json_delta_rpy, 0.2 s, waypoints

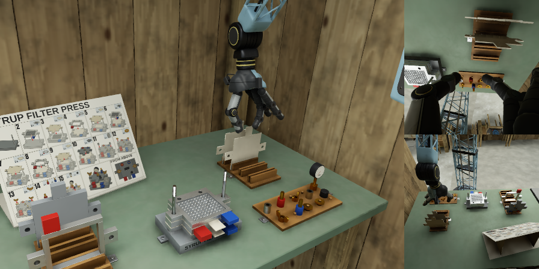R 786 207 1067, -18 -8 -98, 42 -91 0, 46, tips 0 -36 176, 30 124 157, 0 33 178, -30 122 160. Base. Camera -208 553 1481, 90 -18 -40, -17 -98 6

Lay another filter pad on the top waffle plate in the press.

{"arm": {"position": {"x": 46.3, "y": -18.7, "z": -1.2}, "rotation": {"roll": -0.6, "pitch": 1.3, "yaw": -0.5}, "thumb": {"thumb_x": 0.0, "thumb_y": -0.1, "thumb_z": 0.4}, "index": {"index_x": 0.0, "index_y": -0.7, "index_z": 0.5}, "middle": {"middle_x": 0.0, "middle_y": -0.1, "middle_z": 0.1}, "ring": {"ring_x": 0.0, "ring_y": 4.0, "ring_z": -4.0}}, "base": {"forward": -0.1, "left": 0.0, "turn_left": 0.0}}
